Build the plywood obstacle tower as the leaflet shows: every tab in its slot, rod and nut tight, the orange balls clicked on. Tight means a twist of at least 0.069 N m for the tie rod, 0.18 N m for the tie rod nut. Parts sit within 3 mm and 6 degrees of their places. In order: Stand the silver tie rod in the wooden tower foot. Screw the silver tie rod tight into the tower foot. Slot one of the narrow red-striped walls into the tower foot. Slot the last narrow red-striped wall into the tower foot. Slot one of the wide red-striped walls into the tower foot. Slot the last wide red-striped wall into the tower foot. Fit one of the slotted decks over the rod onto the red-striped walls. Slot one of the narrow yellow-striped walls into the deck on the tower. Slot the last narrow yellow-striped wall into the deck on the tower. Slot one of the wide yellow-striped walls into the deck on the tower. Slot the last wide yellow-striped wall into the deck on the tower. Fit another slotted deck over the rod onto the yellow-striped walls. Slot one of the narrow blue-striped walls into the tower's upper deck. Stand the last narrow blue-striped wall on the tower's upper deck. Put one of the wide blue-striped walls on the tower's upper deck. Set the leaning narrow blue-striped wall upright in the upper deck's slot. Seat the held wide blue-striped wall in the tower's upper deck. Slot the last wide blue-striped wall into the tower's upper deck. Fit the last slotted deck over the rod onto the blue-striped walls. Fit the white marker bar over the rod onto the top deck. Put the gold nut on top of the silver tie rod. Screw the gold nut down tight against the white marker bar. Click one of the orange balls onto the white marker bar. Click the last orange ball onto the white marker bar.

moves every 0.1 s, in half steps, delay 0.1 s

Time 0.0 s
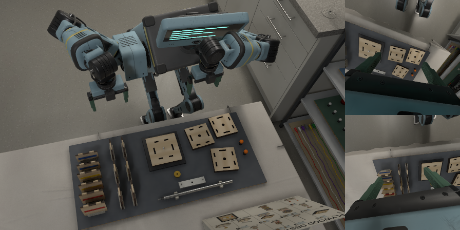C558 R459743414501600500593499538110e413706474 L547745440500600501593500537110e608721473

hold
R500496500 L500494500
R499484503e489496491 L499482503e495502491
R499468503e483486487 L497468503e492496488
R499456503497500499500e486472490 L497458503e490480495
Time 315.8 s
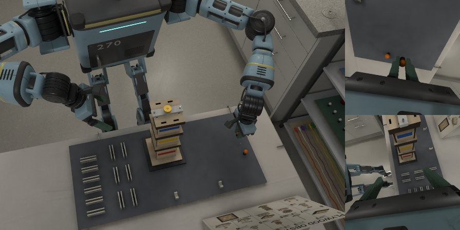C558 R459726392555582515525501403110e353678395 L586781409500600500474500597016e596698480

L436418492
L435418490501498502500
L434420491
L435420490500500500500
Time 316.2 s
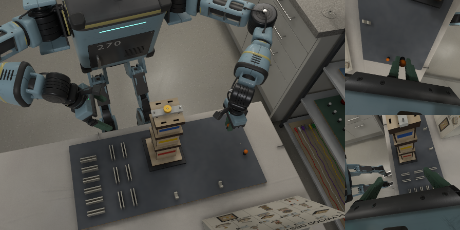C558 R459726392555582515525501403110e353679395 L572763408499600500474500597016e596690479

L435420490e486456477
L436420492e483456474
L434418493
L435418490
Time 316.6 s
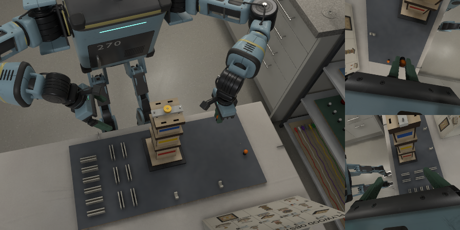C558 R459726392555582515525501403110e353679395 L558745406500600500474500597016e593681474

L435420490
L434420491
L432424491
L427428489e465456465
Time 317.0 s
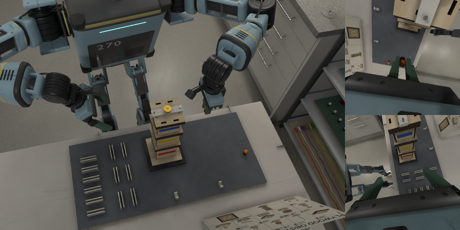C558 R459726392555582515525501403110e353679395 L544728404500600500474500597016e588673468

L417442486501498502500e454458458
L408456483e449462454
L403474480
L400486479
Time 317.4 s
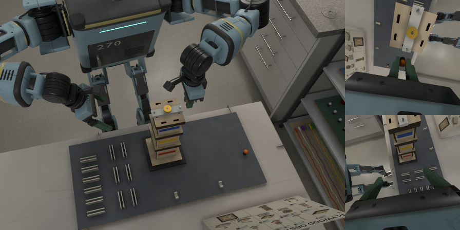C558 R459726392555582515525501403110e353679395 L526716401500600500474499596016e578664459

L403492480
L408496483
L425500485
L446506489
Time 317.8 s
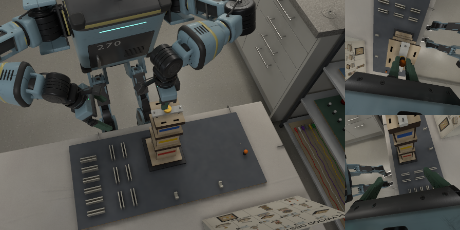C558 R459726392555582515525501403110e353679395 L505715397500600501474499596016e565662448

L473516494
L491522499
L500518500
hold
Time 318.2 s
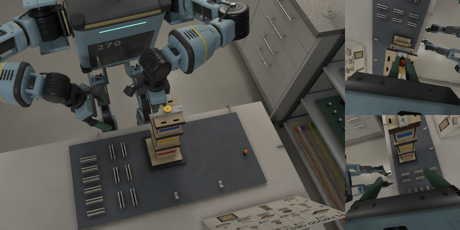C558 R459726392555582515525501403110e353679395 L500718396500600501473499596016e559663444

hold
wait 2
L499500498
L499502498
L499506498
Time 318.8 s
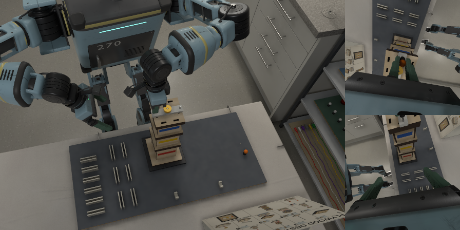C558 R459726392555582515525501403110e353679395 L500718396499600500473499596016e559663443

L500508500
L500510500
L500510500
L500510500e500498500
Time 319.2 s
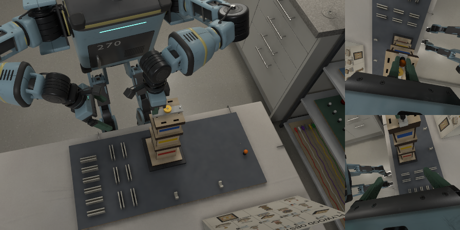C558 R459726392555582515525501403110e353679395 L500720395500600500474500596016e559664443

L500510500
L500512500
L500510500
L500500500
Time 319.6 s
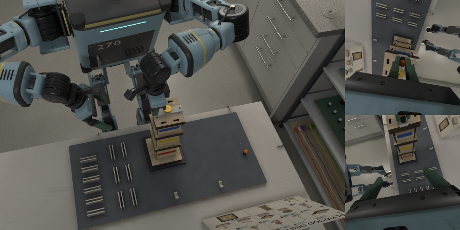C558 R459726392555582515525501403110e353678395 L500722396500600500474499596016e560664443

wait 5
L500504500
L500508500
L500512500
L500514500
L500518500
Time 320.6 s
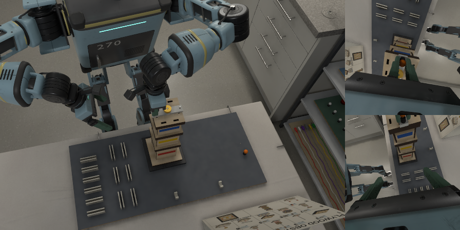C558 R458726392555582515525501403110e353678395 L500722396499600500473500596016e560664443

L500520500
hold
L500518500502502499500
hold
hold
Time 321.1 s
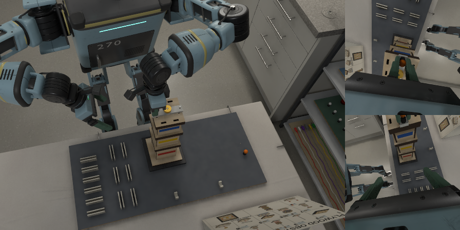C558 R458726392555582515525501403110e353678395 L500722396500600500474500596016e560665443

L500512500
L500506500
L500502500
L500498500
hold
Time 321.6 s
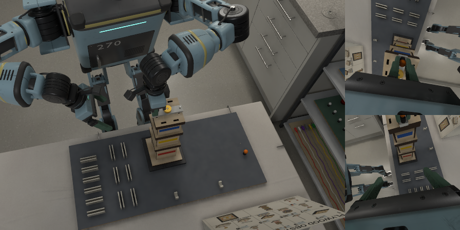C558 R459726392555582515525501403110e353678395 L500722396500600501474499597016e560665443

hold
L500498500500500500517
hold
hold
hold
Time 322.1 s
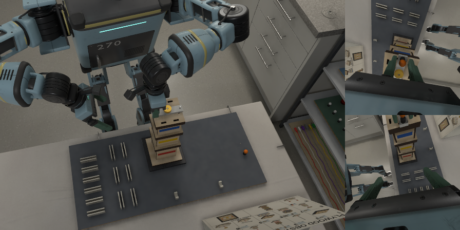C558 R459726392555582515525501403110e353678395 L500722396500600500474500597033e560664443

L500492500
L500476500
L500464500
L500458500
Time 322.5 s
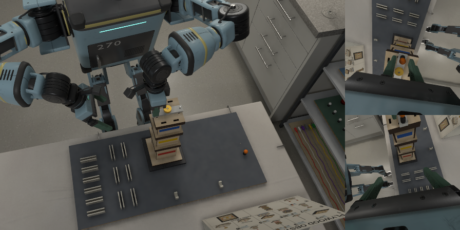C558 R459726392555582515525501403110e353678395 L500719396500600501474499597033e559663443

L507462502
L516472505
L530484507
L544494513
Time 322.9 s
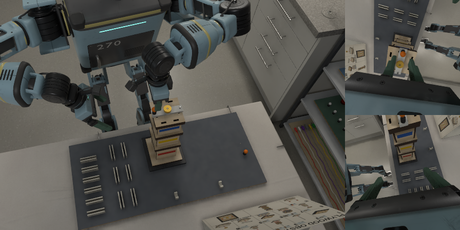C558 R458726392555582515525501403110e353678395 L502711396500600500474499597033e560660445

L564508514
L581524515e555512538
L586542511502498499500
L584556505
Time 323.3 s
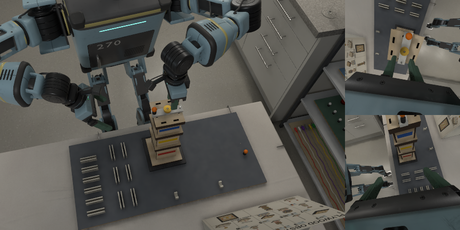C558 R459726392555582515525501403110e353678396 L517714399500600500474500597033e570662452

L583570502
L580568500
L578570501500500500503
L578570501
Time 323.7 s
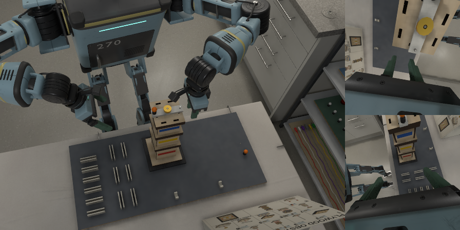C558 R459726392555582515525501403110e353678396 L535729400500600501473499596033e580670459

L580570500
L580568500499500498500
L578570501e523532526
L578570501e518526521
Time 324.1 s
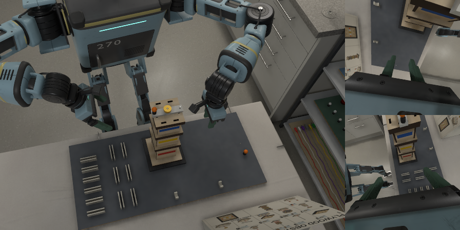C558 R459726392555582515525501403110e353678396 L552744400500600501473499596036e587679465

L578568501e518534521
L580564499e515534518
L581572502502500499500e511536513
L580568500
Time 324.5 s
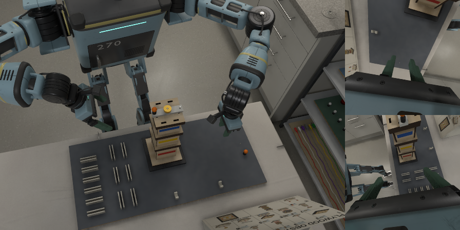C558 R459726392555582515525501403110e353679395 L569759400499600501473499596036e591687470

L578570501
L578570501
L578568501
L577568502
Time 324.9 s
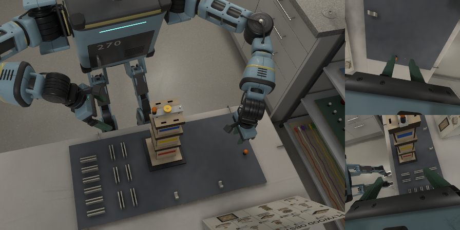C558 R459726392555582515525501403110e353678395 L586774400499600502473498596036e592694471

L568568500
L551564500
L532554500
L515544499
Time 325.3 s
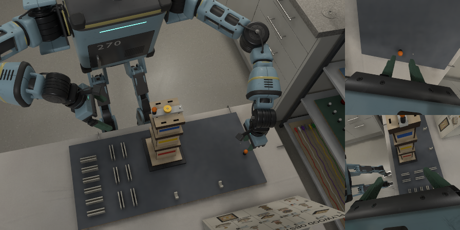C558 R459726392555582515525501403110e353678395 L600789400499600501473498596036e591703470

L502528499
hold
L500502500
hold
hold
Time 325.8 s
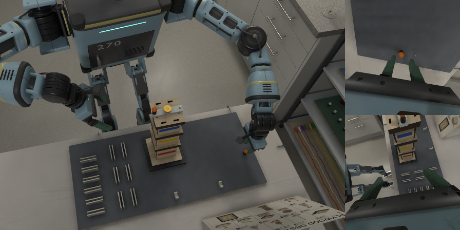C558 R459726392555582515525501403110e353678395 L601794400500600501473499596036e589707468

L499514496500502500500
L497528492
L496534493
L499534496
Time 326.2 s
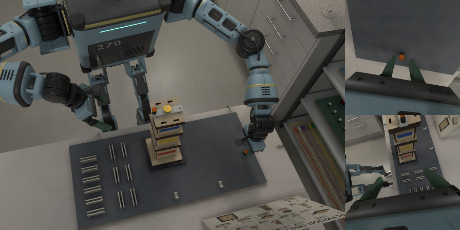C558 R459726392555582515525501403110e353678395 L600798399500600501474499597036e588709467

L497532499
L498526501
L500514500
hold
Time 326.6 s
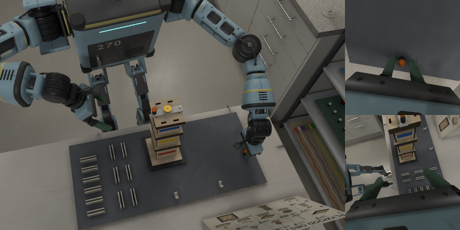C558 R459726392555582515525501403110e353678395 L600804399500600501474499597036e585713465

hold
L500500500500500500464
hold
hold
hold
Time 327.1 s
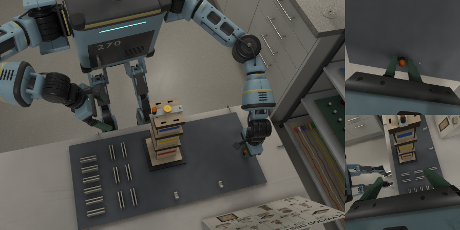C558 R459726392555582515525501403110e353678395 L600804399500600501474499597021e585713464

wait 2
L500498500
L500484500
L498464501
L489440499e519456513
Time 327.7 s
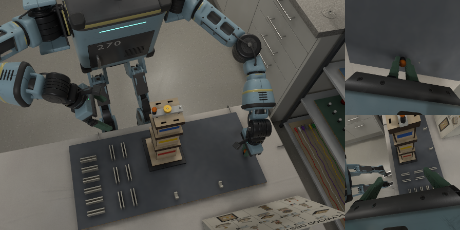C558 R459726392555582515525501403110e353679395 L600803399500600501474499597016e586713465

L475424500
L456418500
L439418501501500502500
L432418500
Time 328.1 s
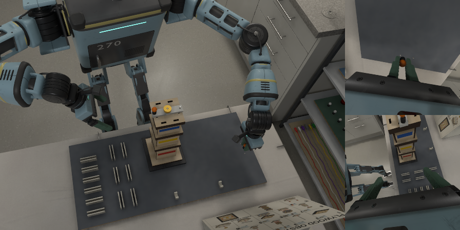C558 R459726392555582515525501403110e353679395 L594788399500600501474499597016e590702469

L432420500
L432420500
L430418500
L430418500e496456495
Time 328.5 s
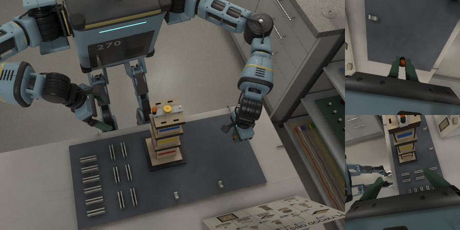C558 R459726392555582515525501403110e353679395 L580770399499600501474499597016e592693471

L430418500e493456492
L430420500500498500500e490460491
L432420498e487460487
L432420498e484460482
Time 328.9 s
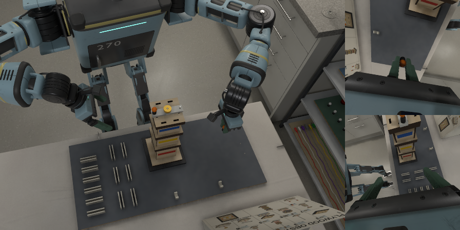C558 R459726392555582515525501403110e353678395 L565752399500600501474499596016e591684470

L430420500e481460481
L430418500e479458482
L430420500501500502500e477458480
L429422501e471456476
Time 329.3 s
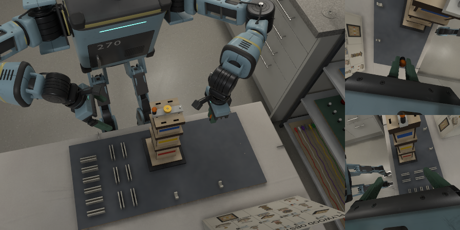C558 R459726392555582515525501403110e353678395 L550734399500600500474500596016e587675466

L429422501
L422436505
L417458509
L430480511
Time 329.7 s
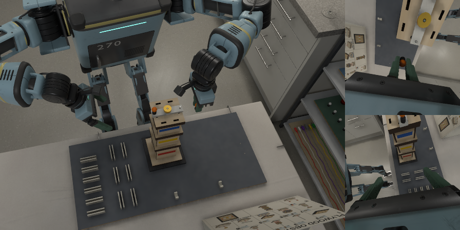C558 R459726392555582515525501403110e353679395 L534718400499600501474499596016e580666460

L448496509
L472512503
L490522501
L500518500
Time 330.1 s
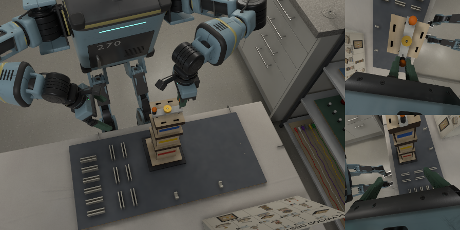C558 R458726392555582515525501403110e353679395 L522716402500600501474499596016e575664456

hold
hold
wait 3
L500502500
L498506501
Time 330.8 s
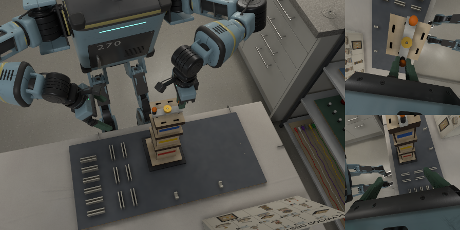C558 R459726392555582515525501403110e353679395 L522719402499600501474499596016e576665456

L498510501
L500510500
L502510499
L502510499
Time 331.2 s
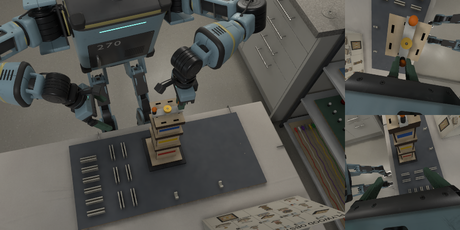C558 R459726392555582515525501403110e353679395 L522720402499600501474499596016e576666456

L500510500
L500510500
L500508500
hold
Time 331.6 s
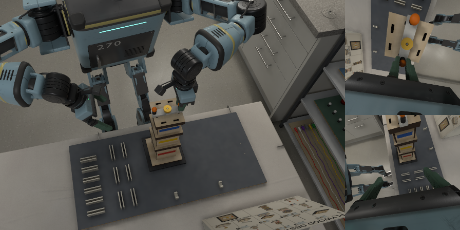C558 R459726392555582515525501403110e353679395 L522722402499600501474499596016e576667455

hold
L498508501
L498510501
L500512500
L500516500
L498518501
L498520501
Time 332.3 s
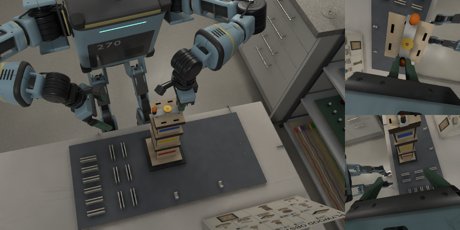C558 R458726392555582515525501403110e353679395 L522723402500600500474499596016e576667455

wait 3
L500512500
L500506500e498494501
L498502501
L498498501
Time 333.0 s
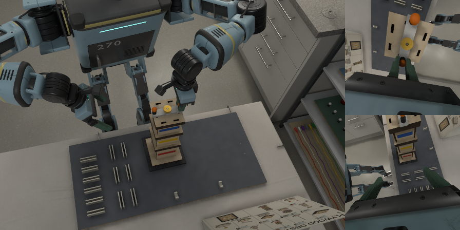C558 R458726392555582515525501403110e353678395 L522723402499600501474499596016e576667456

hold
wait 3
L500498500500500500517
hold
hold
